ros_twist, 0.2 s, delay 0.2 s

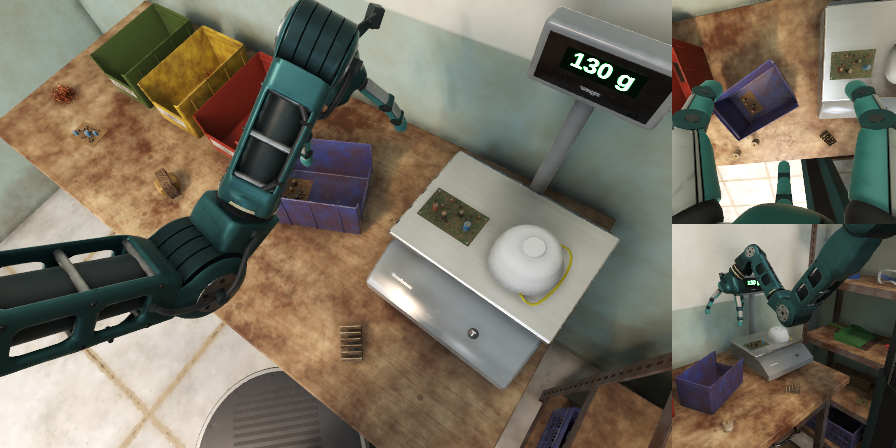R 445 -370 317, 13 -11 -98, -99 -12 -12, 148, tips 0 -84 153, 73 42 153, -73 42 153. Camera 17 -359 801, 46 5 -88, -14 -98 -13

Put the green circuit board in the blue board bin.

twist: {linear: {x: -0.030, y: -0.052, z: -0.016}, angular: {x: -0.14, y: 0.17, z: -0.13}}
gripper: {position: 0.132}
thumb: {thumb_x: 0.000, thumb_y: 0.060, thumb_z: 0.000}
index: {index_x: -0.050, index_y: -0.030, index_z: 0.000}
middle: {middle_x: 0.050, middle_y: -0.030, middle_z: 0.000}
